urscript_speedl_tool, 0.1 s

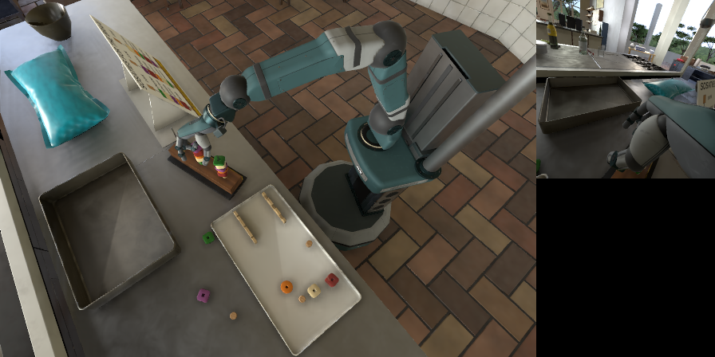R -215 638 376, -11 90 -43, -97 0 25, 30, tips 15 15 124, 15 78 126, 6 43 74. Camera 810, -1 90 44, 100 1 0

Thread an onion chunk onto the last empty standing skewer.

speedl(in_tool([0.157, -0.069, 0.161, 0.16, 0.00, -0.31]), a=5)
rq_move(174)
set_thumb([0.000, 0.000, 0.000])
set_index([0.000, 0.000, 0.000])
set_middle([0.000, 0.000, 0.000])
